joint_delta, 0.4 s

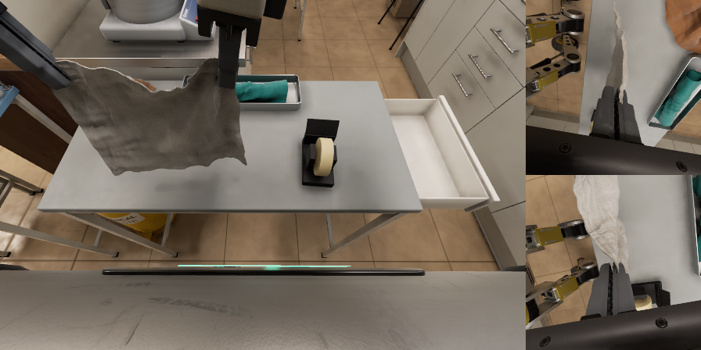R joints 117 16 -93 106 117 -76 -1, 335 43 1077, 0 20 -98, 100 0 0, 2. L joints 76 68 -47 121 111 -107 147, 335 251 1075, 0 -24 -97, 100 0 0, 2. Torso joints 399. Base. Head 0 62. Camera 104 0 1253, 47 0 -88, 0 -100 0

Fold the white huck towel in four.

R505529505554499506525503 L480532509545519536515498 E501499
